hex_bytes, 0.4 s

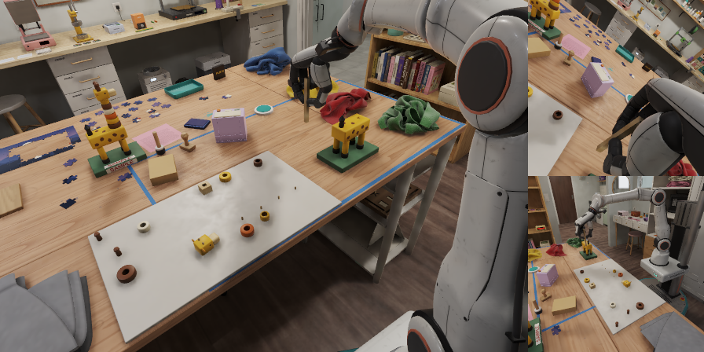R 91 381 778, -5 100 5, -60 -7 80, 0, tips 24 52 154, 26 78 157, 9 64 89, -14 61 79, -31 60 72. Base. Camera 586, -4 63 78, 100 7 0

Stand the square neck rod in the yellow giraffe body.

37C6A06C5800800800FF3800800800800800800800800800800800800800800800800800800
